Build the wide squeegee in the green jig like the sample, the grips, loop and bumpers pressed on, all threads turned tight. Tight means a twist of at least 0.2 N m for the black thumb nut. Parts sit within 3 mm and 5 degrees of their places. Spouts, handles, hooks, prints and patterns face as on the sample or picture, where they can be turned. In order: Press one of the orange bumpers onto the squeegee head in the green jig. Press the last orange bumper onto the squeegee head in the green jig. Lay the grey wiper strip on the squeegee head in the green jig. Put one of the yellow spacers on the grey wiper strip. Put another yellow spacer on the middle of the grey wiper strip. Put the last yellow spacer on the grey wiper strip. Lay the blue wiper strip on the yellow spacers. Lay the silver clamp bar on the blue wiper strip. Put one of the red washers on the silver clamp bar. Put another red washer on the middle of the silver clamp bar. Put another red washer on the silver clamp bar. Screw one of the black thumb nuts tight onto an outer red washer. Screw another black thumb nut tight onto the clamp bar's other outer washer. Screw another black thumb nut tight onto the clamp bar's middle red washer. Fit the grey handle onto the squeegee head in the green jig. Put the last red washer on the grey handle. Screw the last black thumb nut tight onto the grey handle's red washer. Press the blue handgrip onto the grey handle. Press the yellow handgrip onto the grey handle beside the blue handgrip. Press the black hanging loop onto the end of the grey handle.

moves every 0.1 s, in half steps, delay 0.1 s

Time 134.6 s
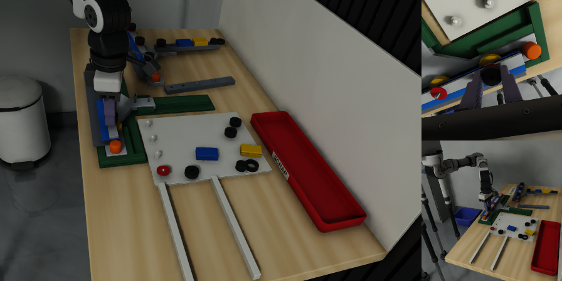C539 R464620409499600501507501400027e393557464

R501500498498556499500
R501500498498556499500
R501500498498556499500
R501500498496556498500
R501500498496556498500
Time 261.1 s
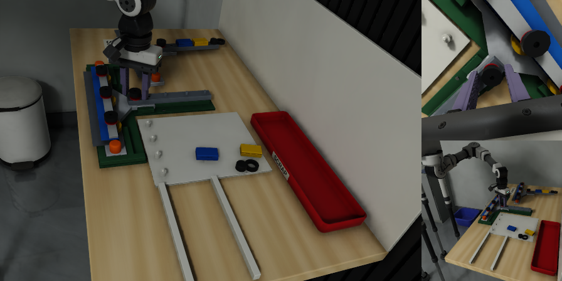C539 R472622439500600500401500511039e388539463

R500500500499382502500
R500500500499382502500
R500500500499382502500
R500500500499380502500e500500500
R500500500499380502500
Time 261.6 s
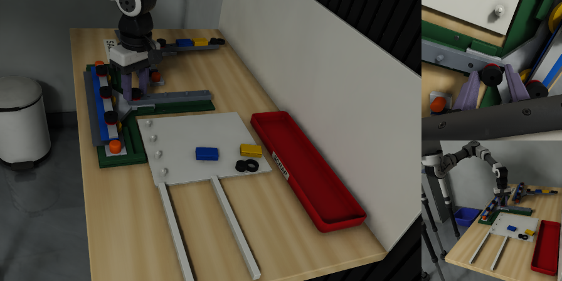C539 R472622439500600500446500416039e389537463

R500500500499382502500
R500500500499382502500
R500500500499382502500
R500500500501382503500
R500500500501382503500e500496500
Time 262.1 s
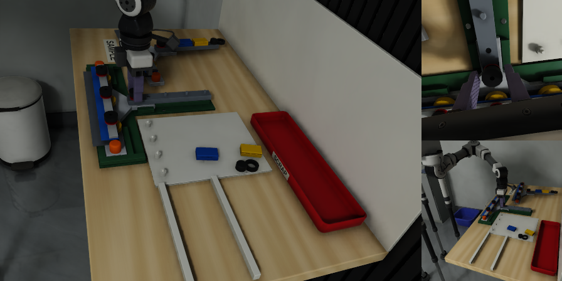C539 R472622439500600500551500414039e389536462

R501500498499382502500
R500500500499382502500
R500500500499382502500
R500502500499382502500
R500500500499382502500
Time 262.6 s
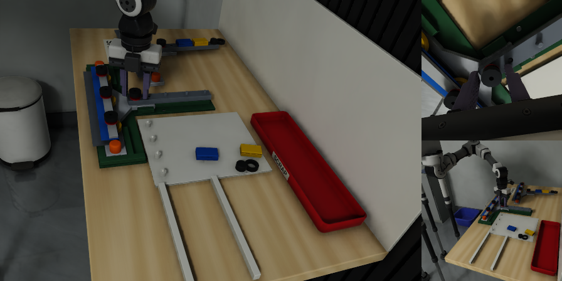C539 R472622439500600500600500507039e390534462

R500500500499386502485e503494499
R498500499499404502500
R500500500499428502500
R500500500499460502500
hold
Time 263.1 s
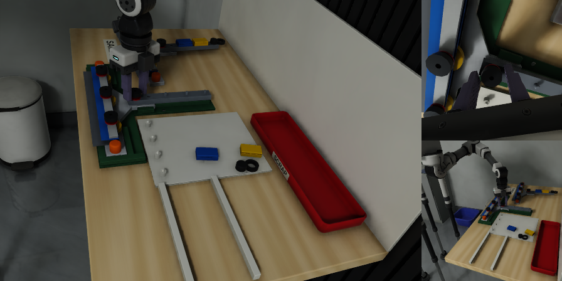C539 R472622439500600500560500580033e391532462

hold
R500500500500500500493
hold
hold
R500500500500528500500
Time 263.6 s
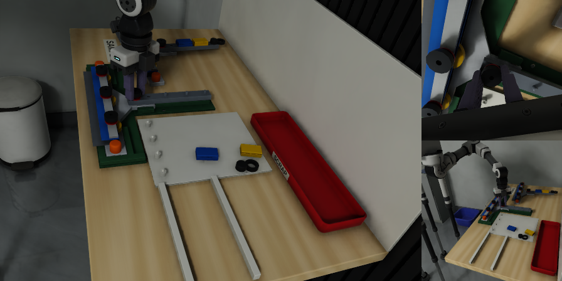C539 R472622439500600499558500582027e391531462

R500500500501558498500
R500500500501586498500
R499500502501606498500
R499500502501616498500
R500500500502618496500
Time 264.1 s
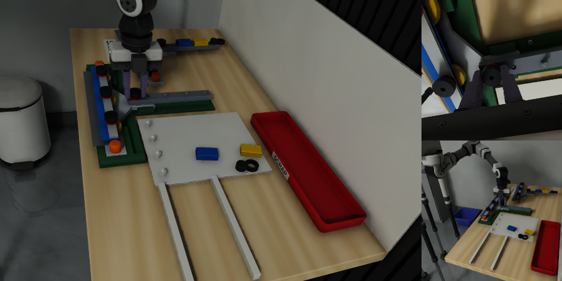C539 R472622438499600500597501524027e391533462

R502500501500618496500
R502500501500618496500
R502500501500618496500e495516502
R500500500500618496500
R502500501500618496500
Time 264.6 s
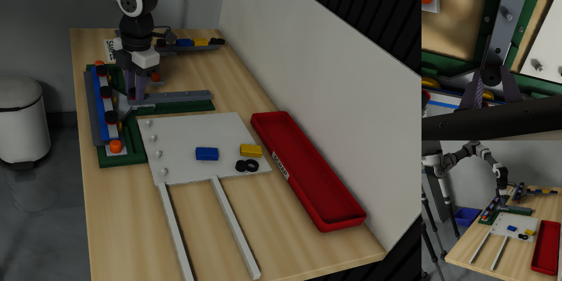C539 R472622439499600501565501424027e390535462

R503502499497620497500
R503502499497620497500
R501500498497618497500
R501500498497618497500
R501500498499618497500
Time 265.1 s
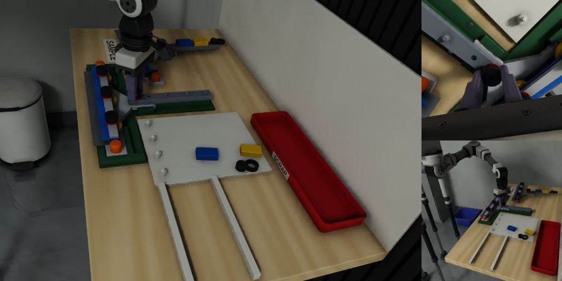C539 R472622439499600501461501408027e390537463

R501500498499618497500
R501500498499618497500
R500500500499618497500
R500500500499618497500
R500500500499618497500
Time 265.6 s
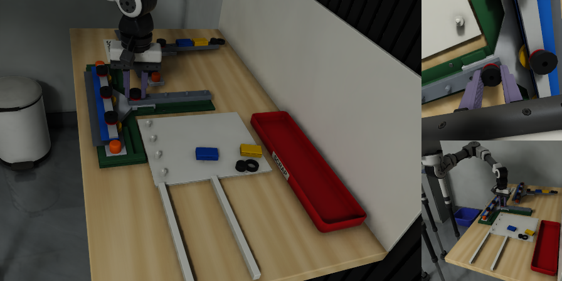C539 R472622439499600501400500493027e389538463

R500500500499618497500
R500500500499618497500
R500502500499618497500
R500502500499618497500
R500500500499616497512e490514502
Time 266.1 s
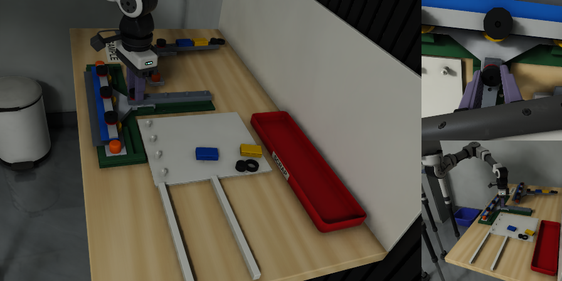C539 R472622439499600501449499586027e390539463

R500500500497596497500
R500500500497568497500
R500500500499514497500
R500500500500458500500
R500500500500416500500
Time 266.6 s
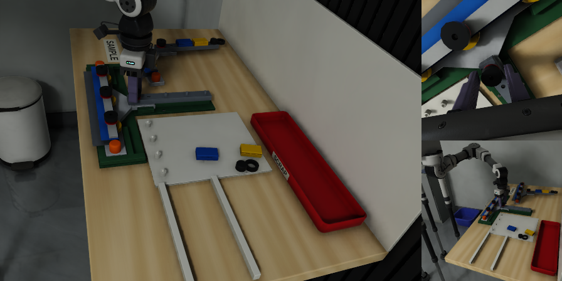C539 R472623439500600500499500600039e388541463

R500500500500394500500
R500500500499384502500
R500500500499382502500
R500500500499382502500
R500500500499382502500
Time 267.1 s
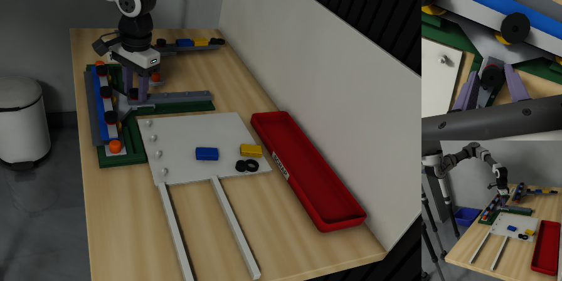C539 R472623439500600500415500553039e389539463

R500500500499382502500e497502501
R500500500499382502500
R500500500499382502500
R500500500499382502500
R500500500499382502500
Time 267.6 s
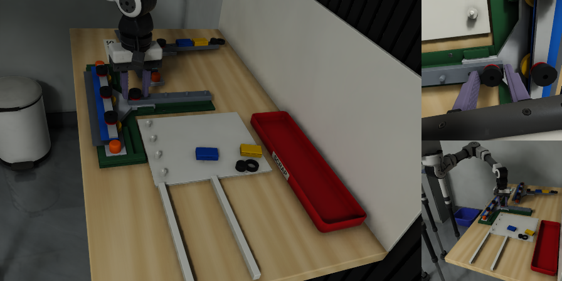C539 R472623439500600500415500448039e389538463

R500500500499382502500
R500500500499382502500
R500500500499382502500e500500500
R500500500501382503500
R500500500501382503500
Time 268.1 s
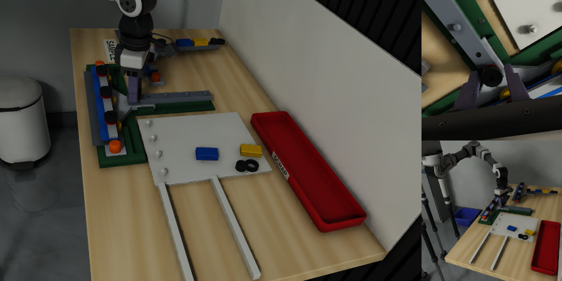C539 R472623439500600500509500400039e389537463

R500500500500382500500
R500500500500382500500
R500500500499382502500e500498500
R500500500499382502500
R500500500499380502500
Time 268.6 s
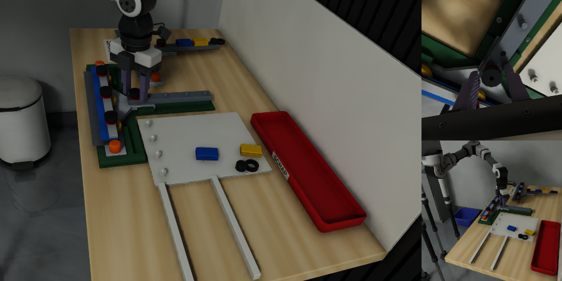C539 R472622439500600500593500463039e390535462

R498500499499382502500
R500500500499382502500
R500500500499386502481
R500500500499404502500
R500500500499428502500e500500500
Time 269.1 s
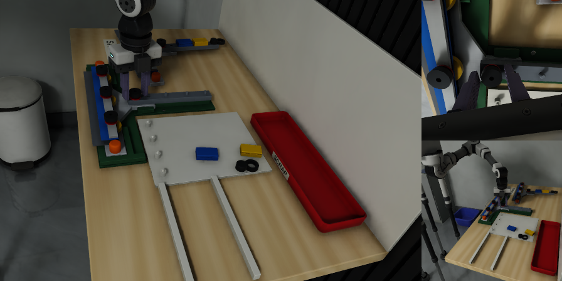C539 R472622439500600500577500564039e390532462

R500500500499460502500
hold
R500500500500498500500
hold
R500500500500500500490
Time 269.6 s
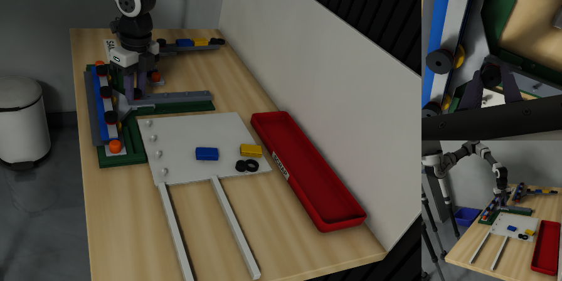C539 R472622439500600500558500582027e390532462

hold
hold
R500500500500526500500
R500500500500554500500
R500500500501584498500
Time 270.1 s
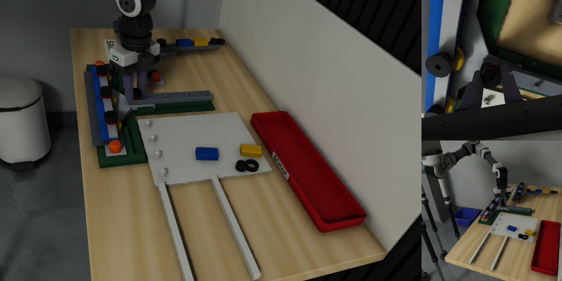C539 R472622439500600500568500573026e390532462

R500500500501604498500
R500500500501614498500
R500500500501616498500
R500500500500612496500
R500500500500606496500
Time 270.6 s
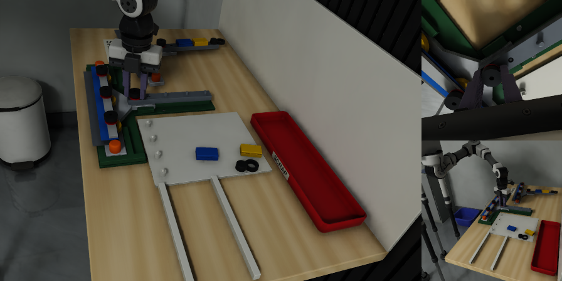C539 R472622439499600500599501484026e391534462

R500502500500596496500
R502502501499586497500
R500502500497576497500
R500500500497568497500
R500500500497562497500
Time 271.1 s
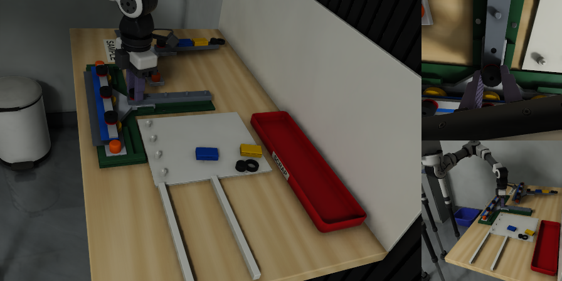C539 R472623439499600501555502417026e391535462

R501500498497558497500
R501500498497556497500
R501500498497556497500
R501500498497554497500e490516502
R501500498498554499500
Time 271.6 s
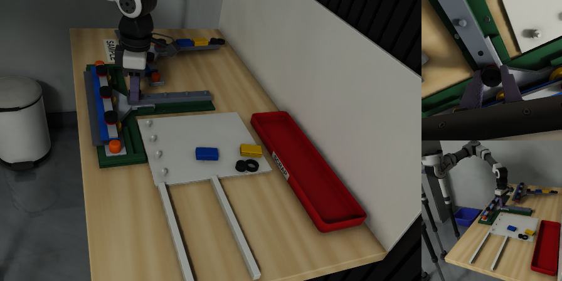C539 R472623439499600501504501400026e390536463

R500500500498556499500
R500500500498556499500
R500500500498556499500
R501500498496556498500
R501500498497556497500
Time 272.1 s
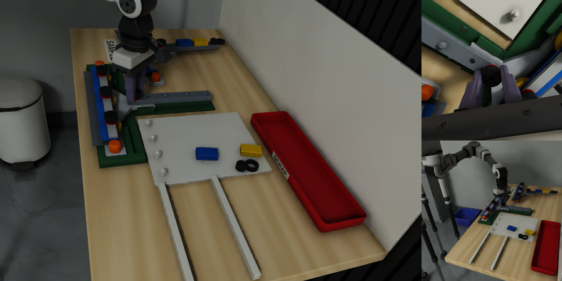C539 R472623439499600501454501411026e390537463

R501500498499556497500
R502500501498556499500
R502500501498554499500
R500500500498542499500
R500500500498530499500
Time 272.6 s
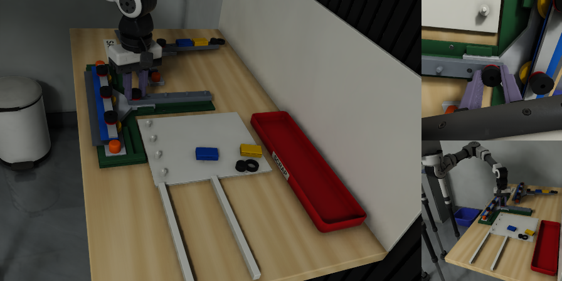C539 R472623439499600501418500443026e389538463

R500500500500492500500
hold
hold
hold
hold
